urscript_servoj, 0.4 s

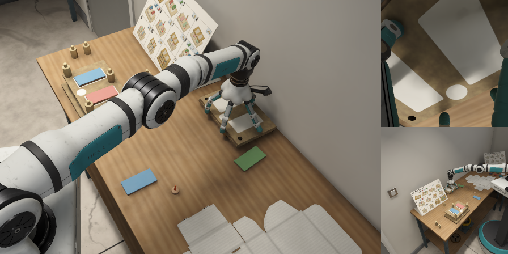R joints -38 87 24 1 71 -161, 635 464 38, -4 -1 -100, -94 -33 4, 151, tips 0 -85 145, 111 -36 131, 49 67 147, -49 67 147, -111 -36 130. Torso joints 802. Base. Camera 306 -334 984, 15 62 -77, 98 -19 4
servoj([-0.6709, 1.5132, 0.4260, 0.0209, 1.2395, -2.8108])
rq_move(12)
set_thumb([0.000, -0.085, 0.145])
set_index([0.111, -0.036, 0.131])
set_middle([0.049, 0.067, 0.147])
set_ring([-0.049, 0.067, 0.147])
set_little([-0.111, -0.036, 0.130])
set_torso([0.802])
set_base([0.000, 0.000, 0.0000])

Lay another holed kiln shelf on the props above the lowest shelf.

servoj([-0.6711, 1.5067, 0.4391, 0.0213, 1.2335, -2.8108])
rq_move(15)
set_thumb([0.000, -0.082, 0.146])
set_index([0.113, -0.036, 0.129])
set_middle([0.048, 0.067, 0.147])
set_little([-0.112, -0.037, 0.129])
set_base([0.000, 0.000, -0.0001])
